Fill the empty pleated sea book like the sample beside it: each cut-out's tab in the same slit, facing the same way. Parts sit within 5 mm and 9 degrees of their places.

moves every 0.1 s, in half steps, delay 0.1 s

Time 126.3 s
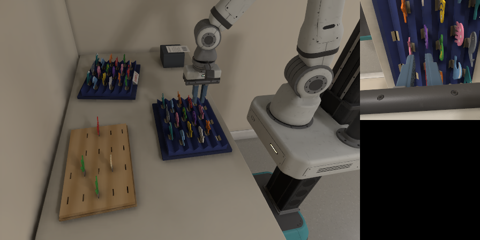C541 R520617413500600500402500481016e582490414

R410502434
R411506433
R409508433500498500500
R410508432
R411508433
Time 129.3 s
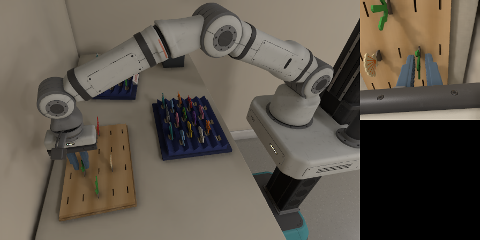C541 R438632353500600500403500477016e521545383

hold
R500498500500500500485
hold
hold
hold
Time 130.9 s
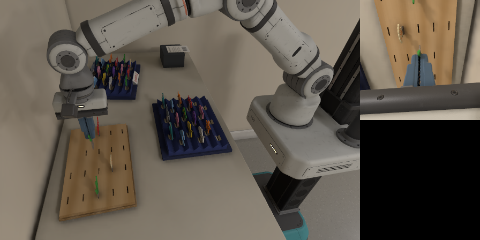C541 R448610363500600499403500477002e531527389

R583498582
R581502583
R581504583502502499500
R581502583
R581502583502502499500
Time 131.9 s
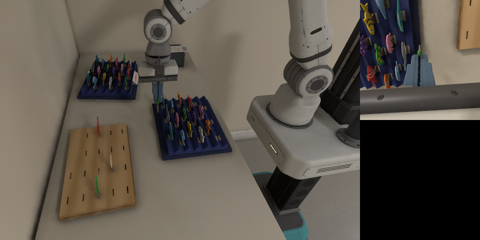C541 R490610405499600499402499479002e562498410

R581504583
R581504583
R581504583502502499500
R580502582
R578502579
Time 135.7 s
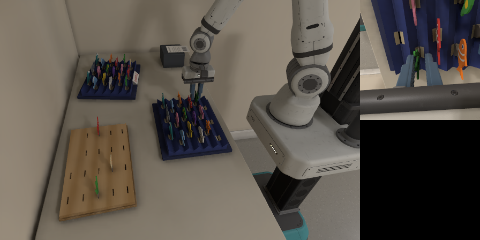C541 R522631438501600500402501481016e570495425

R490434488
R477432469
R460448442
R444470419
R435490408
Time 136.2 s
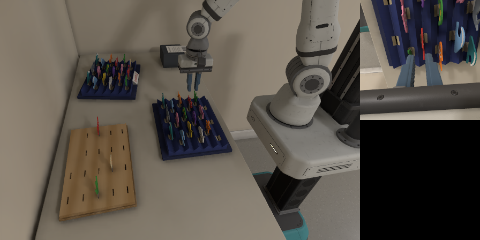C541 R516617429500600500402500481016e579491420

R435500406
R435506406498498501500
R434506404
R434508404
R434508404
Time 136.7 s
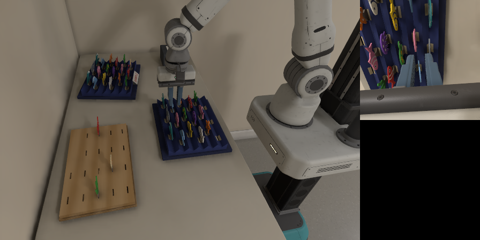C541 R500617406500600500402500480016e568495412

R435508406498498501500
R435506406
R435506406
R435506406
R435506406500498500500
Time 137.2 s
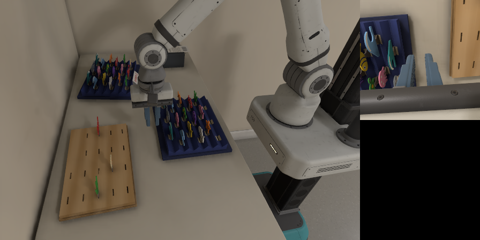C541 R483618381500600500402500479016e555502402

R435506406
R435506406
R437506407498498501500
R437506407
R437506407
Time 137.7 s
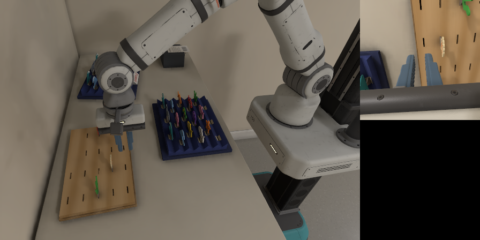C541 R467620357501600500403501478016e542515389

R437506407
R443506418
R456504437
R471502459
R486500480
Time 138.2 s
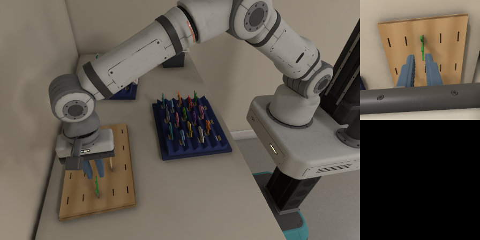C541 R453621337501600500403501477016e531532377

hold
R501498502
hold
R501504502
R501516502
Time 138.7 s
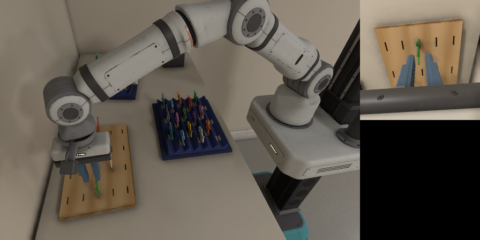C541 R452621336500600500403500477016e530535376

R501530502500498500500
R501542502
R500546500
R500538500
R502524499
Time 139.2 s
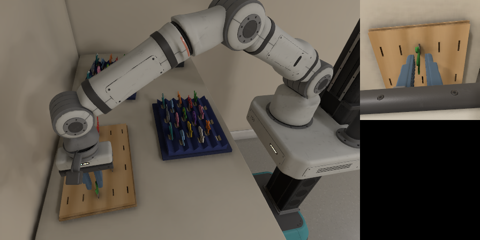C541 R452630336500600500403500477016e529537375

hold
hold
R500500500500500500484
hold
hold
hold
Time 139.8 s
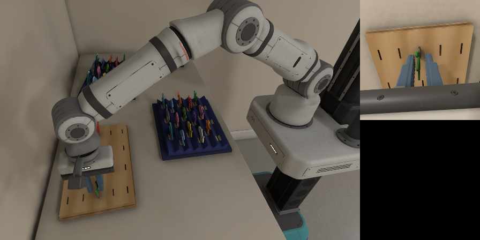C541 R452632336500600500403500477011e528539374

hold
hold
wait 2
R500484500
R500468500
R501440502
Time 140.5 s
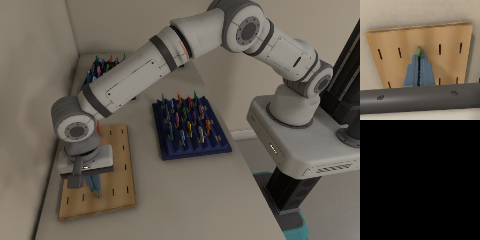C541 R452630336500600500403500477002e528538375

R507422505
R523410515
R544416528
R568438542
R584462552
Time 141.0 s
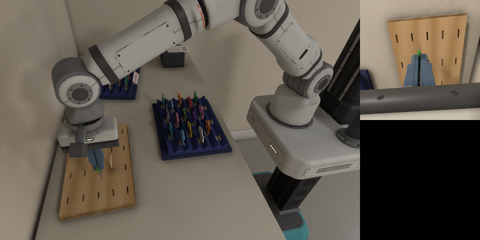C541 R458611340500600500403500477002e535527378

R591484557
R594496560502502499500
R595504559502502496500
R595504559502502496500
R595502559
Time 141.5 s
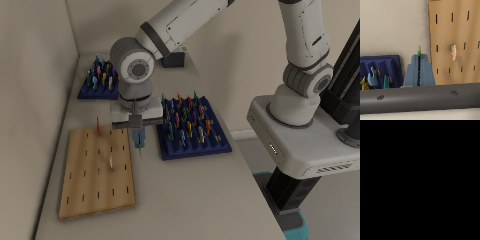C541 R479609353500600500403500478002e552507389

R595502559500502497500
R595504559
R594504560502502496500
R594504560502502496500
R595502559
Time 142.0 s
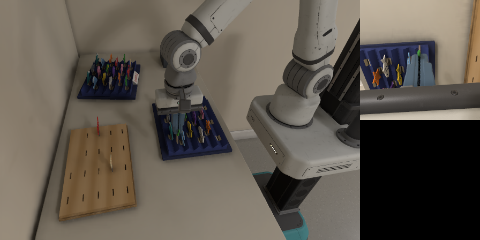C541 R506610370503600500402503479002e569496398

R595502559500502497500
R595502559500502497500
R592504559500502497500
R587504555
R570502544
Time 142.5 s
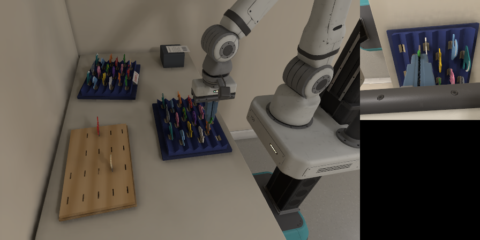C541 R530612385504600500402504481002e588489408

R548502530502500499500
R524502517
R508500506
hold
hold
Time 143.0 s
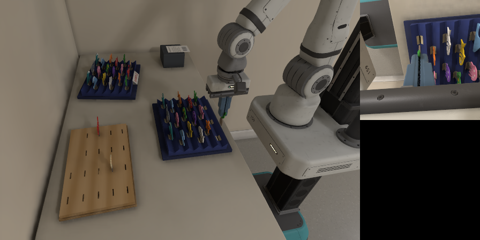C541 R539612391505600501402505481002e598488412

R501518502
R503538503
R503562503
R501572502
R503564500
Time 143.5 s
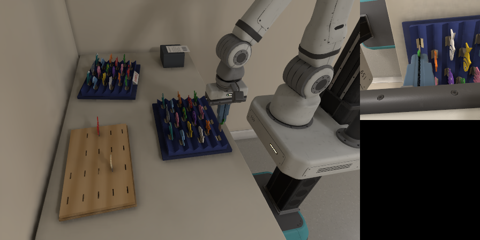C541 R539621391505600501402505481002e592489410

R500544500500500500500
R501528502
R501520502
R500518500
R499516498
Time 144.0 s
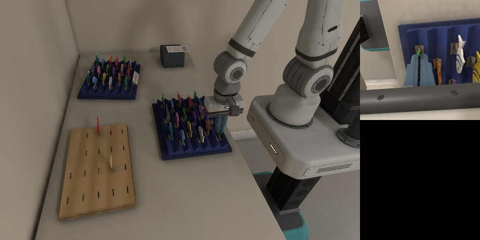C541 R540630391505600501402505481002e580491406

hold
R500502500
R500502500
hold
R500502500500500500514
hold
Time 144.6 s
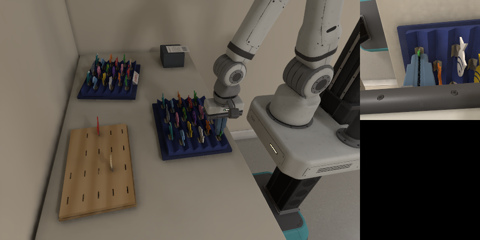C541 R540632391505600501402505481002e578492405

hold
hold
hold
hold
R500496500
R500480500
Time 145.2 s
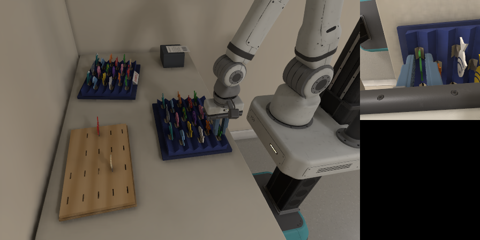C541 R540632391505600501402505481016e578492405

R497458500
R488438502
R473430502
R439444501
R408464501
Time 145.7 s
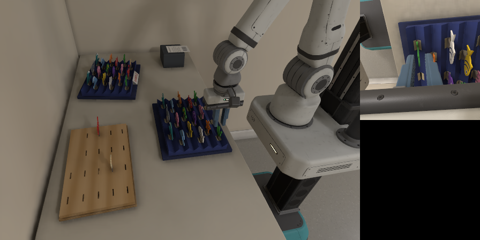C541 R537621391505600501402505481016e587489409

R389488503
R386500503500498500500
R388506502500498503500
R385508502
R386508503500498503500
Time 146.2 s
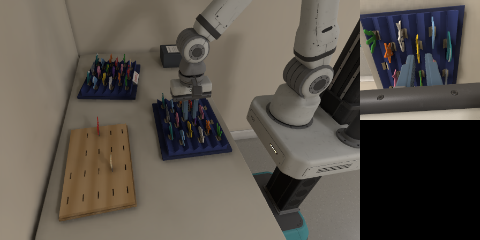C541 R514617392505600501402505480016e572494407

R386508503500498503500
R386508503500498503500
R385508502501498504500
R386508503
R388508502498498504500
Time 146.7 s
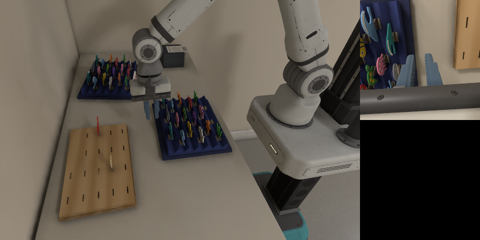C541 R481619392503600501402503479016e551504405

R388508502498498504500
R388508502
R388506502500498503500
R393506502
R414506503500500503500
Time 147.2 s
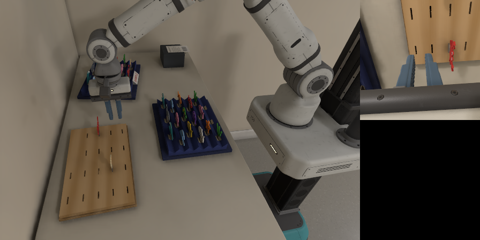C541 R452621392501600500403501477016e533520404

R442504501
R470500501
hold
R500500500
hold
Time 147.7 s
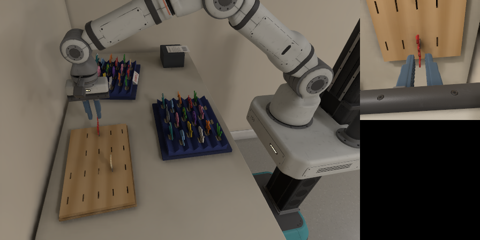C541 R438621393500600500403500477016e524531404

hold
hold
R500512497
R499526496
R500542497
R500544500
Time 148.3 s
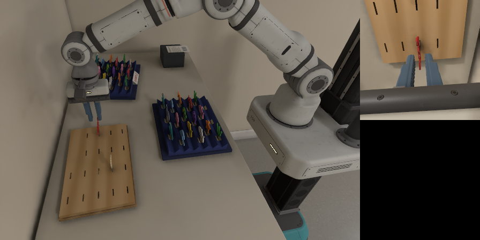C541 R439624392500600500403500477016e524531403

R500538500
R500528500
R500514500
hold
hold
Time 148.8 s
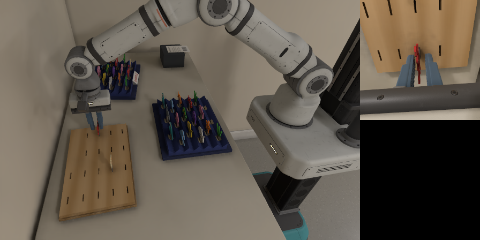C541 R438632392500600500403500477016e521535403

R500500500500500500484
hold
hold
hold
hold
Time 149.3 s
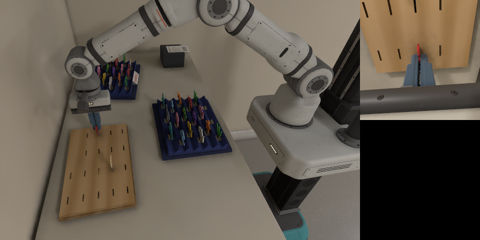C541 R438632392500600500403500477002e521535403

hold
R500484500
R503464500
R506434501
R513414503
R535408508
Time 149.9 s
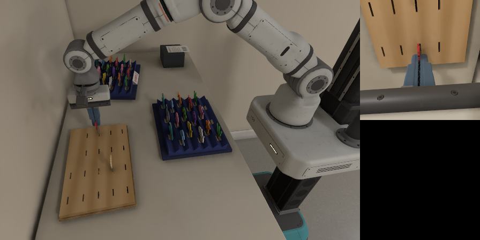C541 R439626392500600500403500477001e523532403

R563418513
R589444517
R606470522
R614492523500502497500
R616500524
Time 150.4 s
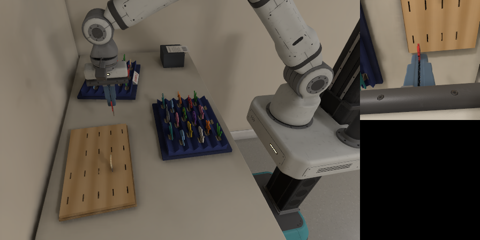C541 R456609396500600500403500477001e540513406

R617504523502502496500
R617504523502502496500
R617502523
R616502524500502497500
R616504524499502496500
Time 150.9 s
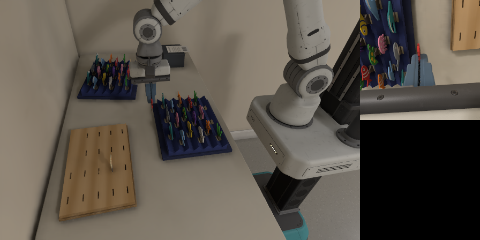C541 R486610402501600501402502479001e560499410

R617504523501502494500
R617504523
R617502523500502497500
R616504524500502497500
R610504524
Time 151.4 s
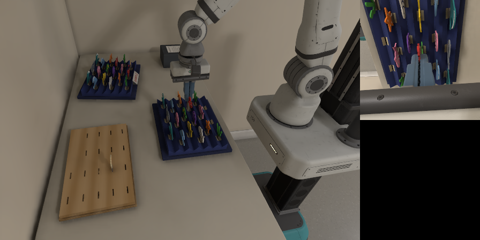C541 R516611408504600501402504480001e581491413

R588502518
R563502513
R531502506
R510500502
hold
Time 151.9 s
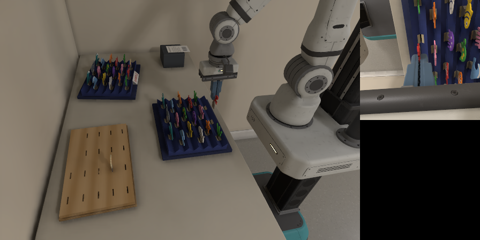C541 R536612412504600501402505481001e598488415

hold
R499518498
R499538498
R497560497
R499570498
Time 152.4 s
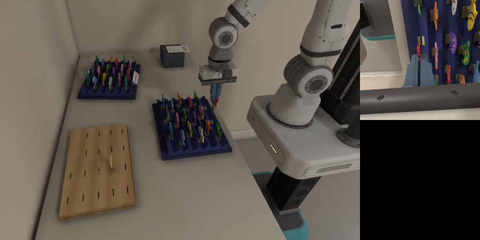C541 R535617412505600501402505481001e594488414

R502564499
R500544500
R500528500500500500500
R500520500
R500518500
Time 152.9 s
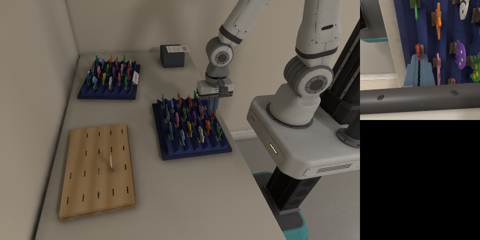C541 R535629412505600501402505481001e580491413

R500514500
R500508500
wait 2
R500500500
R500500500500500500515
hold
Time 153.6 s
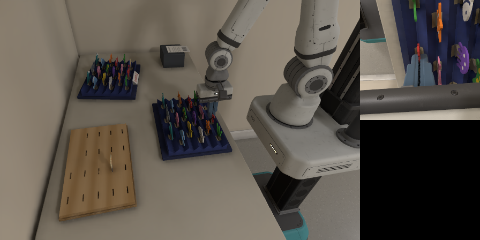C541 R535632412505600501402505481001e576492413

hold
hold
hold
hold
R500496500
R500482500
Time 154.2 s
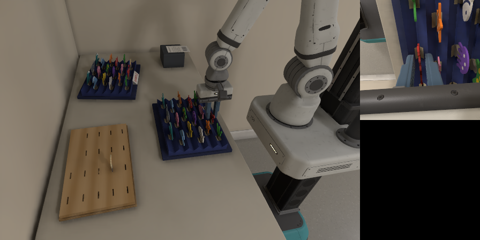C541 R535632412505600501402505481016e576492413

R499462498
R493442495
R481432487
R455442470
R431462451
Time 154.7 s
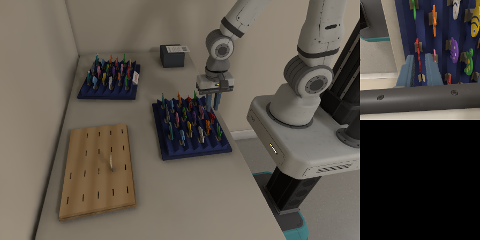C541 R534622410505600501402505481016e586489414

R415486441500500500500
R410500437
R410506437500498503500
R411508436
R411508436498498504500
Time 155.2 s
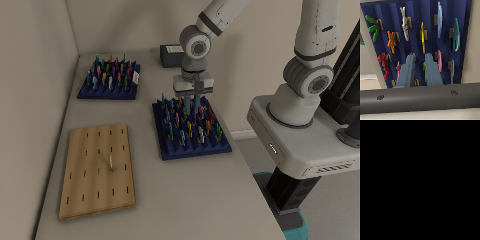C541 R513617396505600501402505481016e574493408

R410508437
R410508437498498504500
R410508437
R410508437500498503500
R410508437500498503500
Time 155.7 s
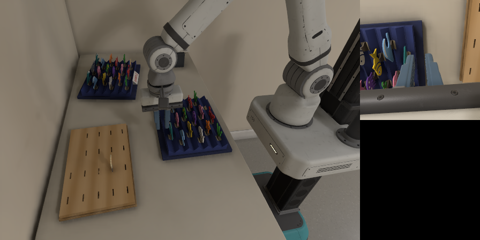C541 R490619380503600501402503479016e557502400

R411508436498498504500
R412508437
R414506439
R416506442500500503500
R433506454
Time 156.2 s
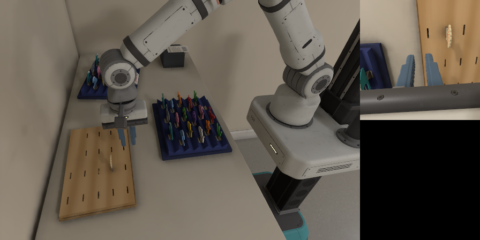C541 R467621364501600500402501478016e541515391

R455504467
R477502485
hold
hold
hold
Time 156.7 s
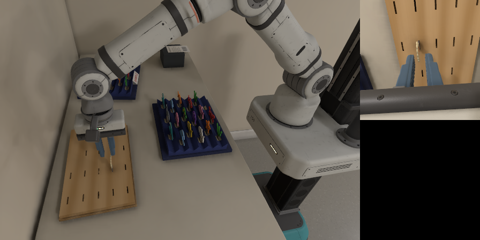C541 R457622356500600500403501478016e534524386

R500498500
R500500500
R501512502
R503526503
R503538503
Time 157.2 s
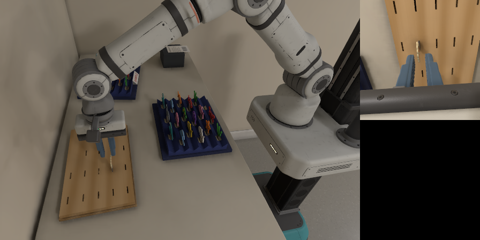C541 R457623357500600500403500478016e534524386

R501544502
R501540502
R500530500
hold
R500504500
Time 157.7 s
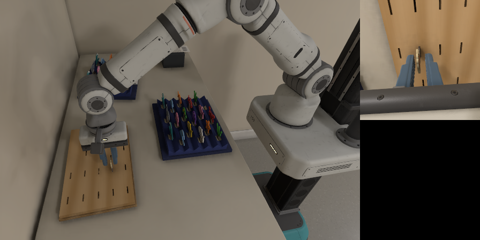C541 R457632357500600500402500478016e531527385

hold
R501500502500498500484
hold
hold
hold
hold
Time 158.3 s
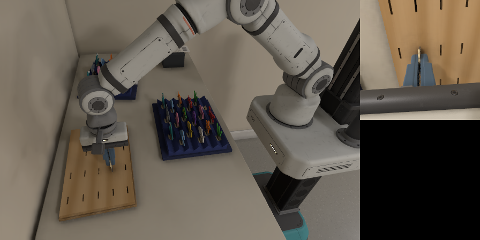C541 R457632357500600500403500477002e531527385

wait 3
R500484500
R500466500
R501438502
R506418508
R522410523
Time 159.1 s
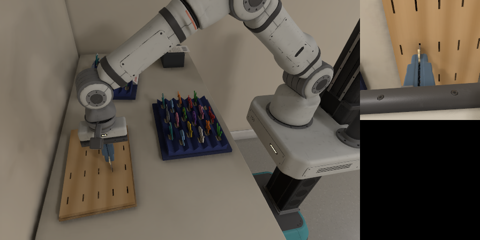C541 R457626357500600500403500477001e533525386

R541416541
R561440559
R573466572
R579488580500502500500
R580498582
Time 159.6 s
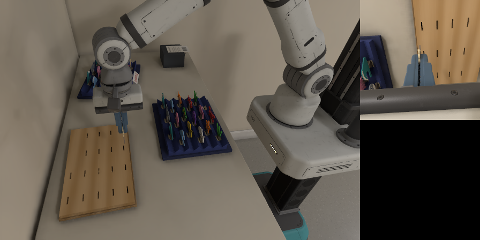C541 R468609369500600500403500477001e547509395

R582504580
R582504580500502497500
R580504582
R581502583
R580502582500502500500
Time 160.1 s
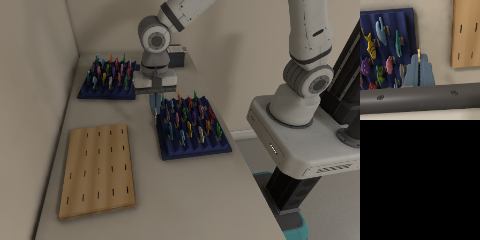C541 R489610389500600500402500479001e563498405

R580502582
R580504582502502499500
R580504582
R582504580502502499500
R583502582
